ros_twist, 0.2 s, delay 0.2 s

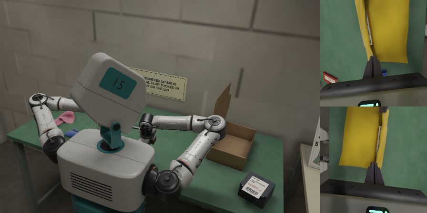R 390 -7 45, 32 13 -94, 95 -3 31, 1. L 403 196 39, 32 -3 -95, -95 3 -32, 2. Camera -617 -439 901, 83 31 -47, 37 -93 5

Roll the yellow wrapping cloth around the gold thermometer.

right_twist: {linear: {x: -0.007, y: 0.000, z: -0.007}, angular: {x: 0.00, y: -0.06, z: 0.00}}
right_gripper: {position: 0.003}
left_twist: {linear: {x: -0.005, y: 0.000, z: -0.004}, angular: {x: 0.01, y: -0.06, z: 0.00}}
left_gripper: {position: 0.003}
